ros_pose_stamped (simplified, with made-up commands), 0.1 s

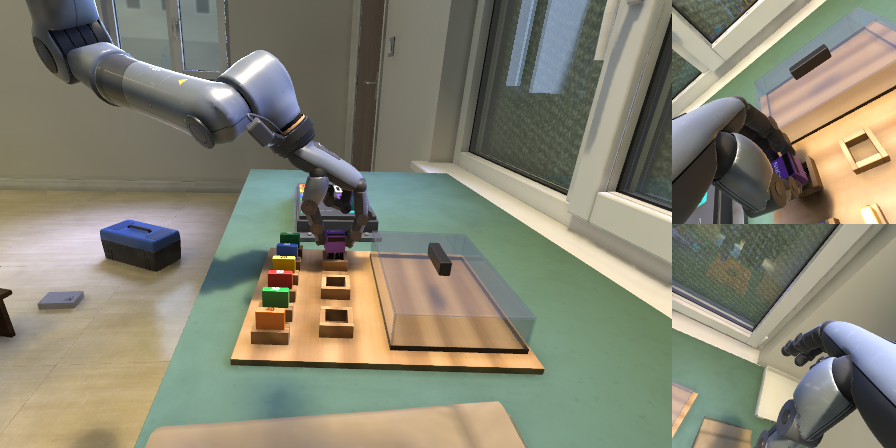R 505 21 1368, 0 0 -100, 100 0 0, 96, tips 17 -13 122, 29 106 124, 6 107 125, -18 107 121. L 417 267 841, 0 -1 -100, -96 -29 0, 21, tips 16 -28 123, 25 -65 125, 6 -65 125, -13 -41 58. Camera 476 -239 1054, -11 93 -36, 99 13 5
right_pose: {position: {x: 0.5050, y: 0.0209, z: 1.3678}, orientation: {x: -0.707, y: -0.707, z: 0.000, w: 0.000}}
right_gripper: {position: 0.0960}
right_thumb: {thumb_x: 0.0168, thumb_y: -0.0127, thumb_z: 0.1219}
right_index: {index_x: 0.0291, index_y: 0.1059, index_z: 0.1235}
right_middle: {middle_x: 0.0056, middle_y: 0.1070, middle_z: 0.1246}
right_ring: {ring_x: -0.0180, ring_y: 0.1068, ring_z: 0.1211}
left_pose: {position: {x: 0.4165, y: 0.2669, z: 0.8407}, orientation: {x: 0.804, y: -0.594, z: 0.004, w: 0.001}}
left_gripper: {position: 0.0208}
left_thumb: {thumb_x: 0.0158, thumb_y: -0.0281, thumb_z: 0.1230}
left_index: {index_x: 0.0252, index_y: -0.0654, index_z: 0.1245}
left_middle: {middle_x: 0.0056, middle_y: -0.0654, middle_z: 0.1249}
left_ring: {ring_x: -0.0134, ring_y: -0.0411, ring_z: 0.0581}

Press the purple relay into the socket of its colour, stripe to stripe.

right_pose: {position: {x: 0.5048, y: 0.0210, z: 1.3677}, orientation: {x: -0.707, y: -0.707, z: 0.000, w: 0.000}}
left_pose: {position: {x: 0.4156, y: 0.2689, z: 0.8666}, orientation: {x: 0.783, y: -0.622, z: 0.004, w: 0.001}}
left_gripper: {position: 0.0058}
left_thumb: {thumb_x: 0.0242, thumb_y: -0.0768, thumb_z: 0.0942}
left_index: {index_x: 0.0232, index_y: -0.0385, index_z: 0.1133}
left_middle: {middle_x: 0.0056, middle_y: -0.0371, middle_z: 0.1097}
left_ring: {ring_x: -0.0133, ring_y: -0.0413, ring_z: 0.0578}
